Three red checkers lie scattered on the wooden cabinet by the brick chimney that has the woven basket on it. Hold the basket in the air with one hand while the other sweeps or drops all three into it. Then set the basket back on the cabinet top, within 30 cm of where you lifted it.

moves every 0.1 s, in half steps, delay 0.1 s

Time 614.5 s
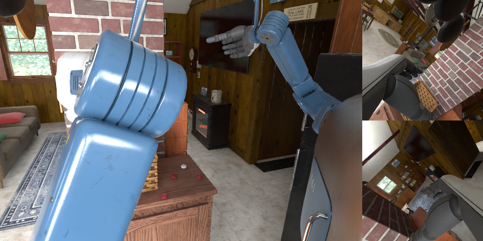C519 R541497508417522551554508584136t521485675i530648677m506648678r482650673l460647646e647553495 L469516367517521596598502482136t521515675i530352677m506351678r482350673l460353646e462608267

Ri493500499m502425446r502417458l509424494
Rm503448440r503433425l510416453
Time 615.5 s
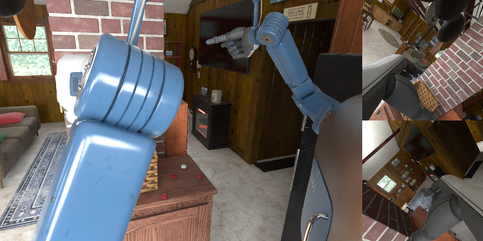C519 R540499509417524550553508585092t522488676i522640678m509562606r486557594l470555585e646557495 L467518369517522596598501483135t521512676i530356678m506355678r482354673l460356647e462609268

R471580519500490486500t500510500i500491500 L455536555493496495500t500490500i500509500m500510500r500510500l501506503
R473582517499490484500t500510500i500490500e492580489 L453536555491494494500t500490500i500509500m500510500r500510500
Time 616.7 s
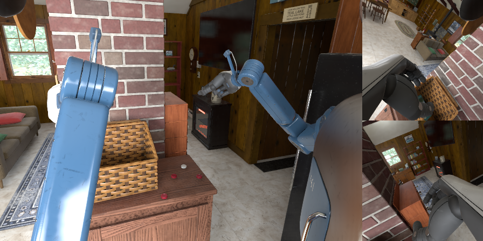C519 R525554515422556527529494596033t522528664i522603660m509562606r486557593l470555584e646599484 L438542407514541590598484492061t522475677i530392678m506392678r482391673l461386655e462605284

R495584481498486478500t500503499i500498500m500500499e520524478 L453532555488492492500t500489498i500507498m500503499e481452520
R494586479498484478500t500509498i501493498m500500496r500501497l500500497e523520480 L453534557488492492500t499500500i500500499m500501500e479448520
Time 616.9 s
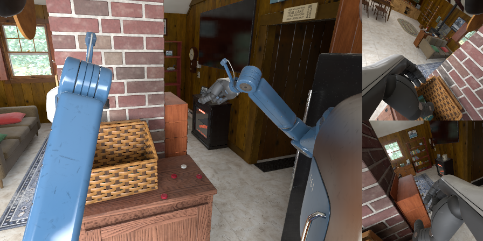C519 R525564513425562522523494597031t523530659i523601657m509562606r486557593l470555584e649602482 L432545414514544589598481495059t522474677i530394678m506393678r482393673l461389655e459600285

R498584476497484480500t500501498i500500499m500500499r500500501l501500500e523518480 L451532557489492494500t500502500i500497500e478440516
R500584476497486480500t501500496i500502500m500500501r500500501e523514482 L453534555489492494500t500505501m500499501e481440522
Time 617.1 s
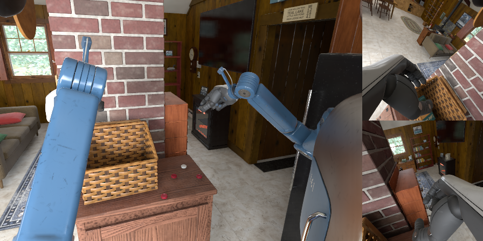C519 R524574511429568518517492598026t522533658i524598656m509562604r486557593l470556584e651604479 L427550420513548587597478497051t521468676i530398677m506395677r482393673l461390655e457595287

R501582471498486480500l500500502e522512484 L453534555489494494500m500499500e490450536
R503582469498486480500e522508484 L453534555489494494500
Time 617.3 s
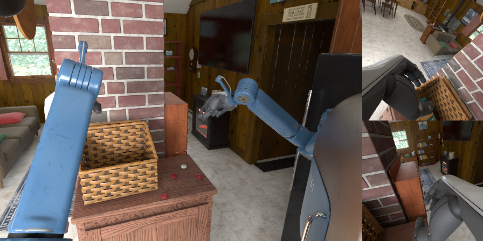C519 R524584509434574513511493599026t523534655i524599656m509562604r486557593l470555584e654607477 L422554427513551585597475500057t521472676i530394678m506394678r482393673l461390655e455589288

R506582466497486480500e522506486 L453536555489492494500
R508580464497486480500e522504486 L455536557489492494500
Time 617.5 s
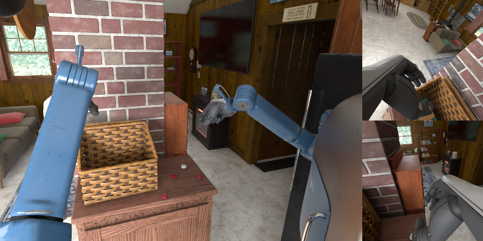C519 R524593506439578510506492600026t523533654i524600656m509562605r486557594l469555585e657608475 L417558433513555583596472503058t521473677i530394678m506394678r482393673l461390655e455585293

R509580462499486482500l501500500e520504486 L457538556489494494500
R511578459499488482500e520502488 L457538554491494494500
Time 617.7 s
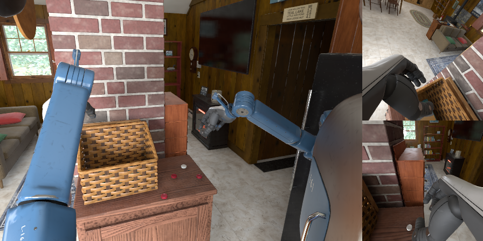C519 R525600503443582507501493600026t523533654i524600656m509562605r486557594l469555585e659609473 L413562438513557581595471505058t521473677i530394678m506394678r482393673l461390655e456582299

R513578457497488482500e520502488 L457542552491492495500
R515576457497488484500e518500487 L456544550491492495500
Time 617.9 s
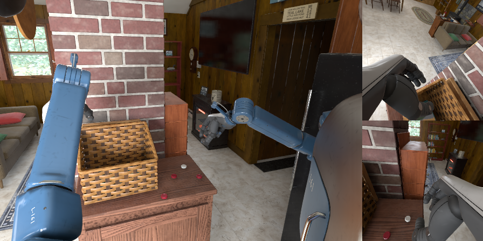C519 R526611498449586503495494600027t523533654i524600656m509562605r486557594l470555585e662610471 L407567446514561578594467508058t521473677i530394678m506394678r482393673l461390655e457579306

R517574456497488484500e518500489 L462542547493494497500
R517566460498490486500e514502489 L469540540493494497500e515458552
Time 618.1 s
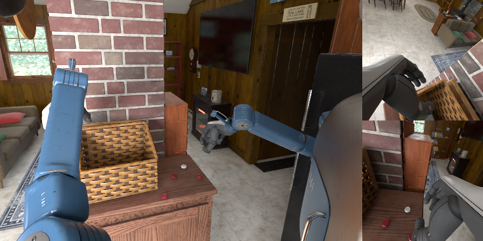C519 R528620494455589500490495599027t523533654i524600656m509562605r486557594l470555585e664610469 L402573451514563576593466511058t521473677i530394678m506394678r482393673l461390655e459576312

R514552465498492490500e511500492 L475532531496494499500e509450537
R511538472499494494500 L479520518498494498500e505452526
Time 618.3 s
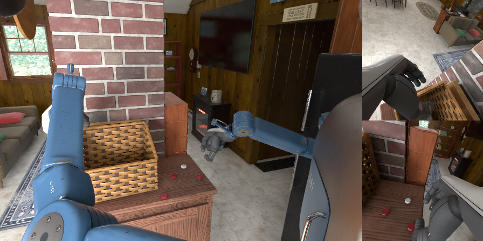C519 R530628490459591498486496599027t523533654i524600656m509562605r486557594l470555585e667610467 L399578457515565574593464512058t521473677i530394678m506394678r482393673l461390655e460572317

R509520480499496496500 L489510508498496500500e505468519
R504506489
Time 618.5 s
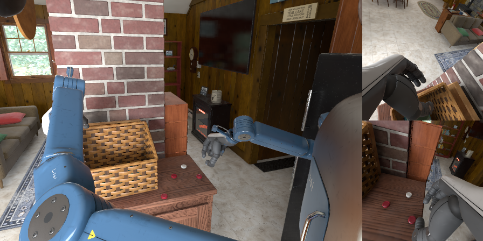C519 R531632487462592497484497599027t523533654i524600656m509562605r486557594l470555585e668610466 L396581459515566574592464514058t521473677i530394678m506394678r482393673l461390655e460567319

R501498496500500498500
hold
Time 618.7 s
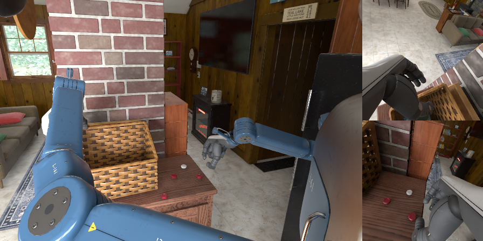C519 R532633486462593496483497599027t523533654i524600656m509562605r486557594l470555585e669611465 L396582460514566574592464515058t521473677i530394678m506394678r482393673l461390655e460566319

hold
hold
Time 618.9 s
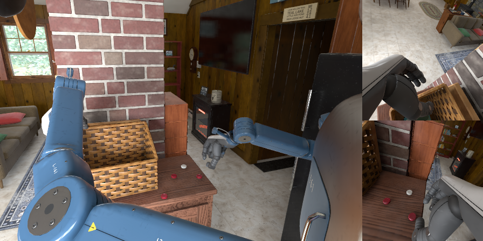C519 R531633486463593497483497599027t523533654i524600656m509562605r486557594l470555585e668610466 L396581460513566574592464515058t521473677i530394678m506394678r482393673l461390655e460566319

hold
R503494495 L505494493
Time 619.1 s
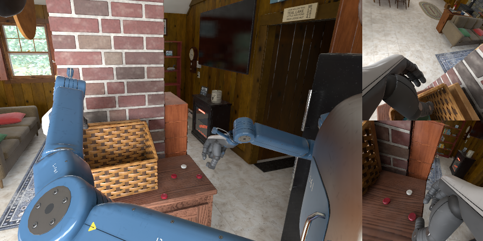C519 R531633486463593496484497599027t523533654i524600656m509562605r486557594l470555585e668610466 L396581460513566574592464515058t521473677i530394678m506394678r482393673l461390655e460566319

hold
R503496495
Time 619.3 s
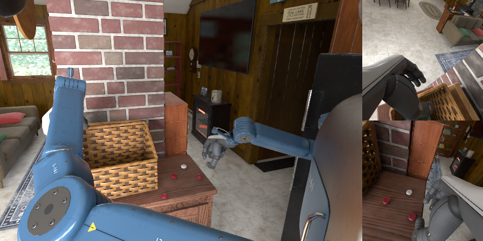C519 R532633486463593496484497599027t523533654i524600656m509562605r486557594l470555585e668610466 L396581460513566574592464515058t521473677i530394678m506394678r482393673l461390655e460566319

hold
hold
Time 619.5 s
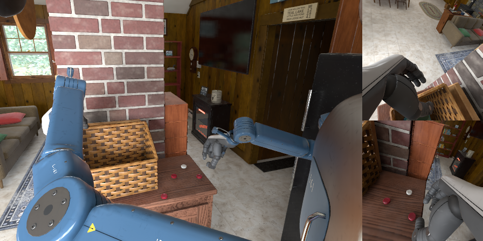C519 R532633486463593496484497599027t523533654i524600656m509562605r486557594l470555585e668610466 L396581459513566574592464516058t521473677i530394678m506394678r482393673l461390655e460566319

R492508499 L502520502t500499500m500501500r500501500l500501500e504494509
R482518503 L499544508t500495500i500504500m500504500r500504500l500505500e505496507
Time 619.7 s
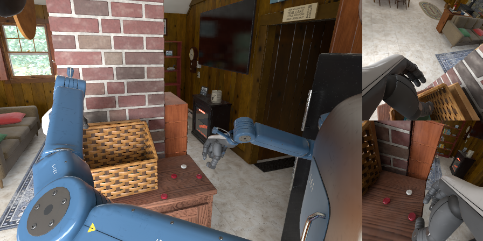C519 R532633486463593496484497599027t523533654i524600656m509562605r486557594l470555585e668610466 L396581460513566574592464515058t521473677i530394678m506394678r482393673l461390655e460566319

R476532504 L496562511t500495500m500505500r500505500l500505500e504494509
R474540505 L494568513t500495500i500504500m500505500r500505500l500505500e504488513
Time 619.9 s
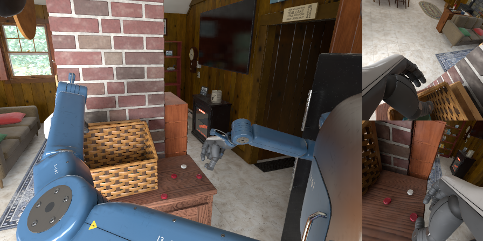C519 R529636486463593496484497599027t523533654i524600656m509562605r486557594l470555585e667610467 L396588461514566574592464515053t521471677i530396678m506396678r482395673l461394655e460566319

R480540503 L492570514500502500500t500496500i500504500m500504500r500505500l500504500e509488517
R488538500 L495568515t500498499i500501500m500501500e514490524
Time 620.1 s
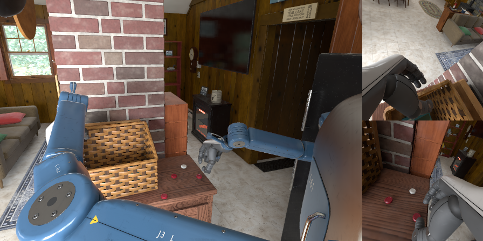C519 R526641487464593496483498599027t523533654i524600656m509562605r486557594l470555585e665611468 L395596464514566574592464515048t521468677i530399678m506399678r482399673l461397655e460565319

R496534499 L496566513t501487497i500506499m500503499e516488534
R500526498 L496560513t500499500i500502500m500501500e521490537
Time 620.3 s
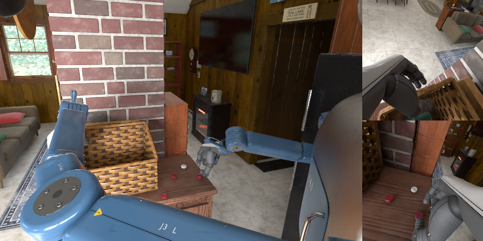C519 R525645488463593496483498599027t523533654i524600656m509562605r486557594l470555585e664612467 L394604466515566573592464514044t522466676i530400678m506400678r482401673l460398655e460564320

R502520498 L495546507t500494500i500503500m500502500e520492533
R501516496 L496532503t499505502i500499501m500500501e520502531
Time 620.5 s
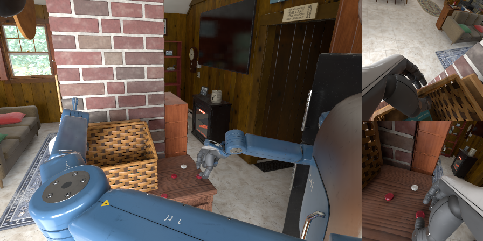C519 R525648488463593496483498599027t523533654i524600656m509562605r486557594l470555585e665613466 L394610468515566574592464514038t522461676i530403677m506402677r482401673l460398655e462563322

L498512500e517502527
hold
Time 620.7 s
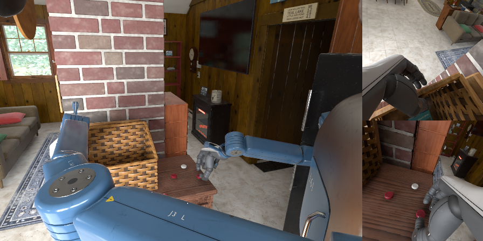C519 R525650488463593496484497599027t523533654i524600656m509562605r486557594l470555585e665614466 L393613468515566574592464514039t521462677i530403678m506402678r482401673l460398655e462563324

R502496498 L503496495t500502500
L503496493500498500500
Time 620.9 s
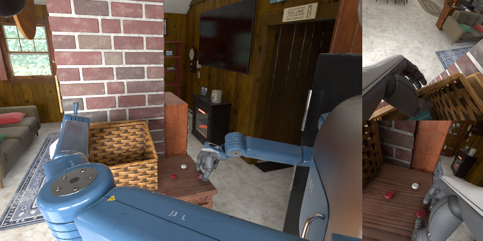C519 R525650488463593496484497599027t523533654i524600656m509562605r486557594l470555585e665615466 L393613468515566574592464514041t521464677i530402678m506402678r482401673l460398655e463563325

hold
L503498495
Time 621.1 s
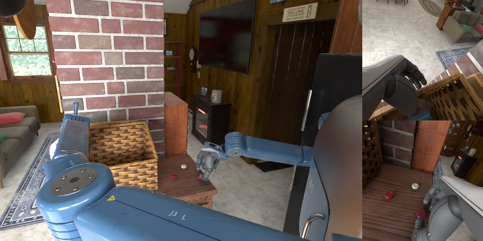C519 R525650488463593496484497599027t523533654i524600656m509562605r486557594l470555585e665615466 L393613468514566574592464515042t521465677i530402678m506402678r482401673l460398655e463563324

R499498496
R499506496
R500516498
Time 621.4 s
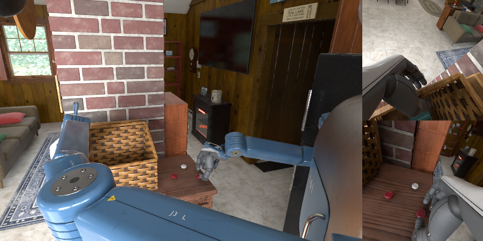C519 R525650488463593496484497599027t523533654i524600656m509562605r486557594l470555585e665615466 L393613468514566574592464515042t521465677i530402678m506402678r482401673l460398655e463563325

R502518498
R502514498
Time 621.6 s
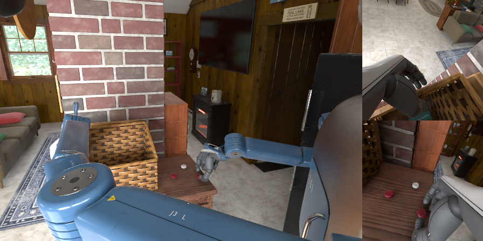C519 R524651488463593496484497599027t523533654i524600656m509562605r486557594l470555585e665615465 L393613468514566574592464515042t521465677i530402678m506402678r482401673l460398655e463563325

R502510498
R501508496
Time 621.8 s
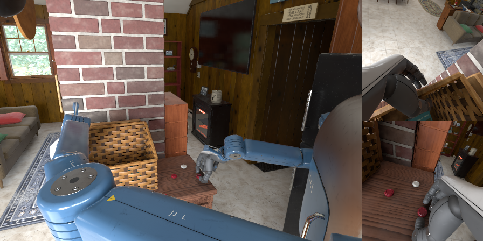C519 R524654488463593496484497599027t523533654i524600656m509562605r486557594l470555585e665616464 L393613468514566574592464515042t521465677i530402678m506402678r482401673l460398655e463563325

R501504496
Rt500499501
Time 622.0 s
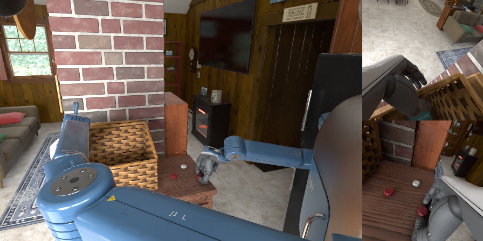C519 R524654488463593496484497599026t524533654i524600656m509562605r486557594l470555585e665617464 L393613468514566574592464515042t521465677i530402678m506402678r482401673l460398655e463563325

hold
hold
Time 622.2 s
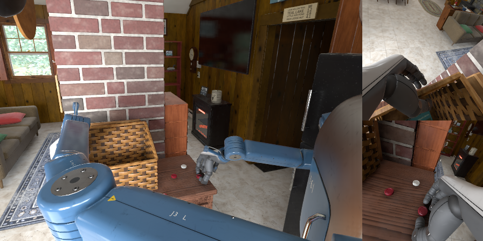C519 R524654488463593496484498599026t524534653i524600656m509562605r486557594l470555585e665617464 L393613468514566574592464515042t521465677i530402678m506402678r482401673l460398655e463563325

R502500498500500500500t500504501i500497500 Lt500496500i500504500m500504500r500503500l500504500
R502498498498500500500t500506501i500495500 Lt500494500i500506500m500506500r500505500l500505500
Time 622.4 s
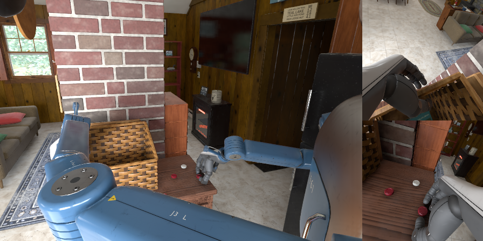C519 R524654488463593496483498599026t524534653i524600656m509562605r486557594l470555585e665617464 L393613468514566574592464515042t521465677i530402678m506402678r482401673l460398655e463563325

Lt500494500i500506500m500506500r500505500l501505500
Ri501495500 Lt500495500i500506500m500506500r500505500l501505500
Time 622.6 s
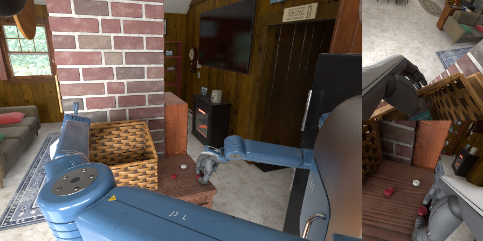C519 R524654487463593495483499599022t524537654i524597656m509562605r486557594l470555585e665616464 L393613468514566574592464515035t521462677i530406678m506406678r482404673l460402655e463563325

Ri501495500 Lt500500499i500506500m500506500r500505500l500505500
Rt500502500i501495500 Lt500501500i500506500m500506500r500505500l500505500
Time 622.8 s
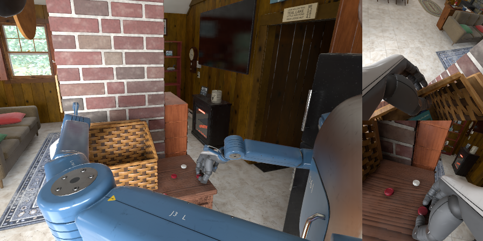C519 R524654488463593495483499599018t524539654i524595656m509562605r486557594l470555585e665617464 L393613468514566574592464515029t521459677i530409678m506409678r482407673l461405655e463563325

Rt500502500i500495500 Li500506500m500506500r500505500l500505500
Rt500503500i500495500 Li500506499m500506499r500505500l500505500
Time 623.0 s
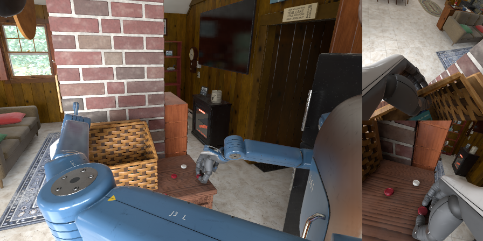C519 R524654488463593495483499599016t524540654i525591656m509562605r486557594l470555585e665617464 L393613468514566574592464515025t521459676i530413678m506413678r482411673l461408655e463563325

Rt500503500i500495500 Li500506500m500506500r500505500l500505500
Rt500499501i500499500 Li500505500m500501500r500505500l500505500
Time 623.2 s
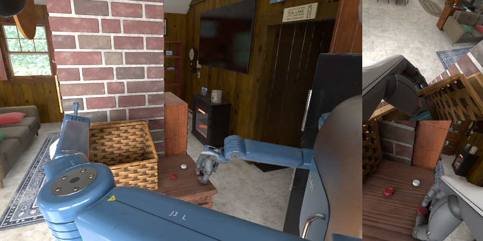C519 R524654488463593495483499599013t525541654i525589657m509562605r486557594l470555585e665617464 L393613468514566574592464515022t521460677i530417678m506416678r482414673l461412655e463563325

Rt500501500i501498499m500500499r500500499l500500499 Li500505500m500500499r500505500l500505500
Rt500502499i501497498m500500495r500500496l501500496 Lt501485497i500505498m500505498r500507500l500507500
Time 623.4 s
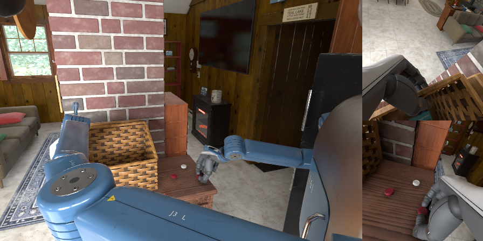C519 R524654488463593495483499599012t525542655i525588657m509562605r486557594l470555585e665617464 L393613468514566574592464515021t521461677i530420679m506417679r482417673l461415655e463563325

Lt503472492i499511495m500509497r500503499
R502496498t500504499i500496499m500500495r500500496l501501496 L506494497t504463487i499517492m500511495r501506497
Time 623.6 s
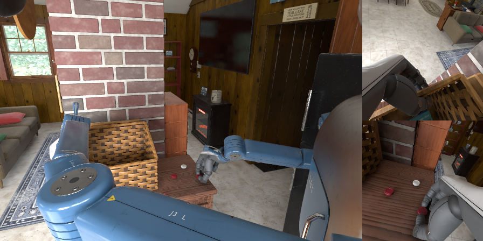C519 R524654488463593495483499599012t525542654i525588656m509562603r486557592l470555583e665616464 L393613468514566573592464515019t521459677i530421679m506418678r482418674l461419655e463563325

R502486498m500500496r500500496l501501496 L505490495t503469489m501512494r501508497
R499474496t500503499m500500496r500501496 L503484493t503472490i499517492r501508497l501502499
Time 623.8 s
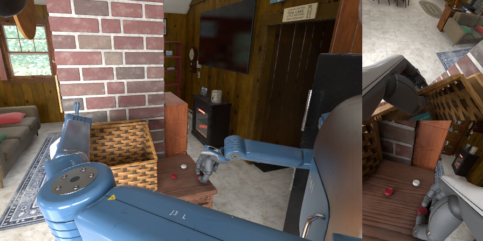C519 R524654488463593495484499599012t525542654i525587656m509562600r486557589l470556581e665617464 L393613468512567573593466516012t521453675i530422678m506418678r482418673l461421655e463563325

R497458494t500502499i500498499m500500496r500501497l500501497e483484519 L502474487i499517493
R493444493m500501498r500502498e477478529 L499466482
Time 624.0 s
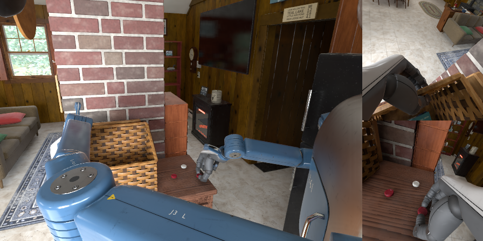C519 R524652488463593495483499599011t524542654i525587657m509562597r486557586l470557578e665616465 L393613468512567573593466516011t521452675i530422677m506418678r482418673l461421655e462562324

R486426490502498500500l500501500e466474537 L496460476
R479416485502496500500m500500501r500501500l500500501e457472544 L493454473503502491500
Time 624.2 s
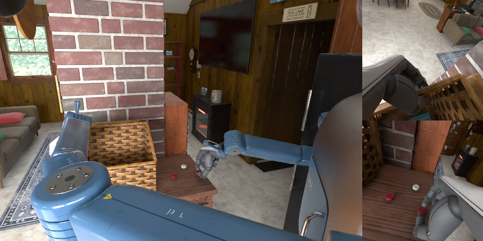C519 R523647488463593495484499599012t524542654i525587657m509562595r486558585l470557577e663614467 L392611467512567573593467515011t521453675i530423677m506418678r482417673l461421655e461561322

R469406485504494499500e445466555 L487452470
R460402483504492501500e433460559 L486456468
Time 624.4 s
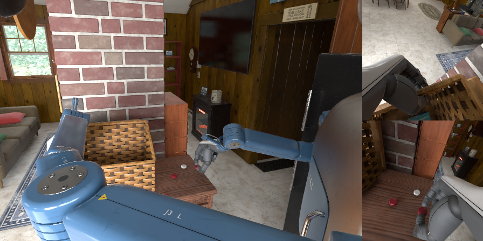C519 R521638486463593495483498598012t524542654i525587657m509563595r486559585l469558577e659611471 L391607465512567573593467515011t520453675i531423677m506418678r482417673l461421655e460559320

R454402484504490501500t500504499i500496499l501500500e429454559 L484464464
R450408482504490501500i501496499m500500499r499501499l501500499e433424567 L482466465t505473490i498515493r501509496
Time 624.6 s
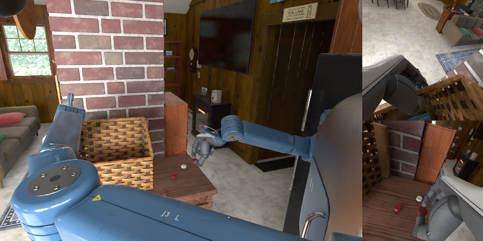C519 R517629485463593496480496598012t524542654i525587657m509562595r486559585l469557577e653607477 L390603463512567573593467515011t520453675i531423677m506418678r482417673l461421655e459558318

R454420482504492501500t501505499m500501498r499501498l501501498e443398569 L487472470
R463434484504494501500i501496498m500501497r500501497l500501498e455406555 L492480475
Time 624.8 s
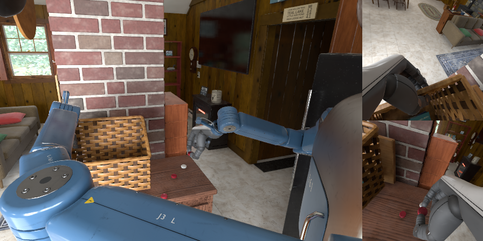C519 R511619483463593497477494597011t524542654i525587657m509562595r486559585l470557577e646600484 L387600460512567573593467515011t521453675i530423677m506418678r482417673l461421655e457557315

R467444486502494502500l500501498e455452532 L494484479
R467446486502494502500 L494484479
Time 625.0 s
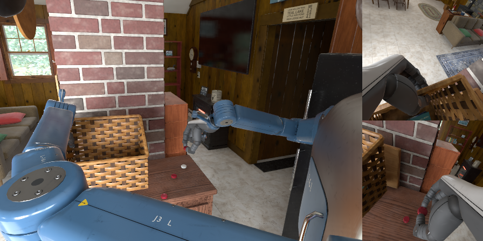C519 R507613482463593498475492596011t525542654i525587657m509563593r486559583l469558576e641589490 L386599457513567573593467514011t521453675i530423677m506418678r482417673l461421655e456556313

R463448484502492502500 L495486481502500489500
R458448483503492504500t500504499i500496499 L497490482
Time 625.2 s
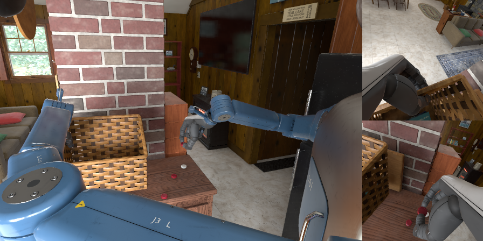C519 R503607481463593498473491596011t525542655i525587657m509563592r486560582l469559575e636587492 L385598456513567573593467514011t521453675i530423677m506418678r482417673l461421655e456556312

R456448481503492504500t500503499i500497499m500500501r499500501l501499501 L497492484502500489500
R452444480502494502500m500499502r500500502l501499502
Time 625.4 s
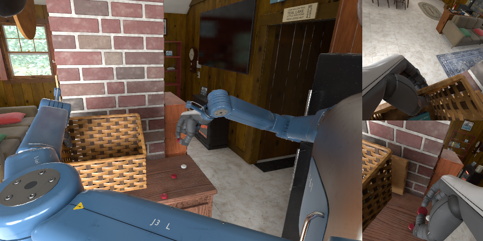C519 R499602480462593498470490595011t525542655i525587657m509563592r486560582l469559574e629590492 L384597455513566574593466514011t521453675i530423677m506418678r482417673l461421655e455556311

R445440477504494501500m500499503r500499503l501499502 L503492491500500490500
R437438475507492503500l501499502
